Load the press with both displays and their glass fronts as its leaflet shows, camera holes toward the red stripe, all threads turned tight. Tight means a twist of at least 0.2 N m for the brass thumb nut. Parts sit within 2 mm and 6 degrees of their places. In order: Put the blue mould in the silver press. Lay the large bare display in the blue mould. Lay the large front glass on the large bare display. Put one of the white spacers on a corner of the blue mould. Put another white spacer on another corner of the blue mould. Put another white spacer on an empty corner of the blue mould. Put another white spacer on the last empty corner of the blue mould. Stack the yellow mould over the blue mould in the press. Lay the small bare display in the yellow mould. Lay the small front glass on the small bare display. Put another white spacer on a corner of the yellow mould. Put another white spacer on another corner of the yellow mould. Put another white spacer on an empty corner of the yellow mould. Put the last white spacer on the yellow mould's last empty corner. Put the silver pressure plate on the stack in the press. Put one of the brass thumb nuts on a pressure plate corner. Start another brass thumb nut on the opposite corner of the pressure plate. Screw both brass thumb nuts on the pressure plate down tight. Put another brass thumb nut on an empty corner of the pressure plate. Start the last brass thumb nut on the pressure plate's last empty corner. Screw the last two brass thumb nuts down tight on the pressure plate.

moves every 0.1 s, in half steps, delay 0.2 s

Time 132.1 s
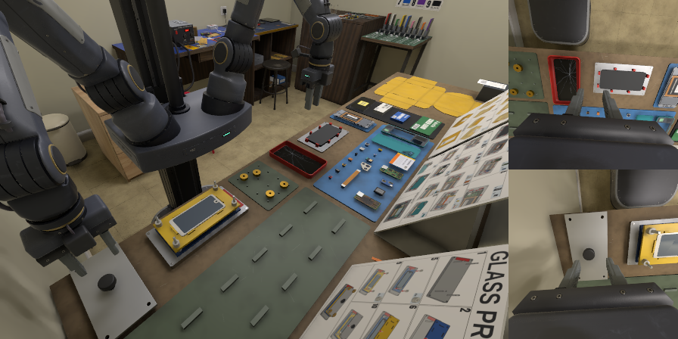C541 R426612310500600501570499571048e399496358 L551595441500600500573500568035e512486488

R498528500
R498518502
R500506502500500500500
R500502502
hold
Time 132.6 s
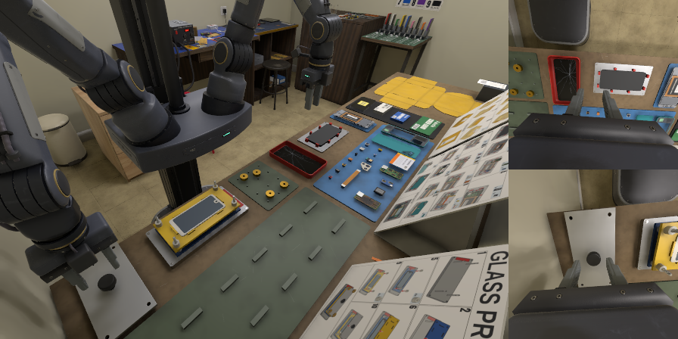C541 R424620308500600500571500570048e401501352 L551595441500600500573500568035e512486488

hold
R500512502
R500528502
R498536502
R498532500
R498524500
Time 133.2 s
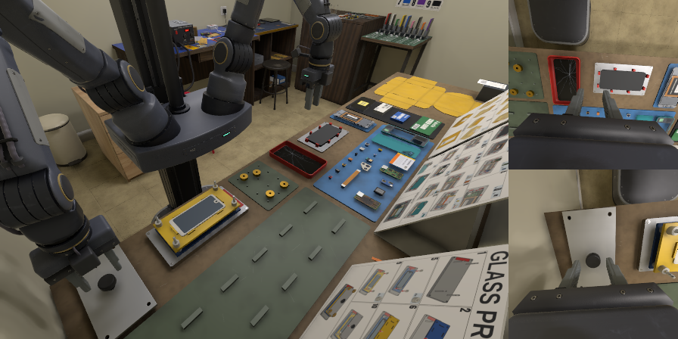C541 R425624308500600500571500570048e402503349 L551595441500600500573500568035e512486488

R498516502
R500508502
hold
hold
R498498502500500500474
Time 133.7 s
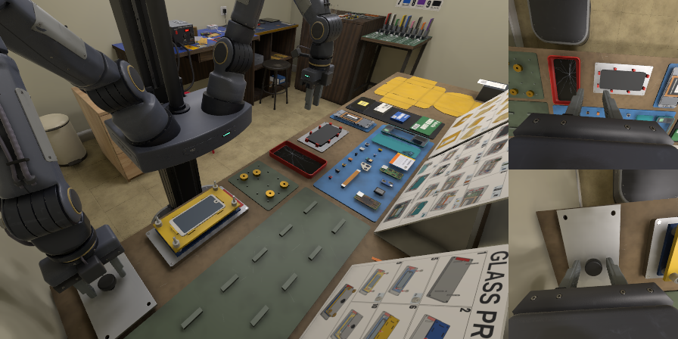C541 R425629308500600500571500570048e403506347 L551595441500600500573500568035e512486488

hold
hold
hold
hold
hold
hold
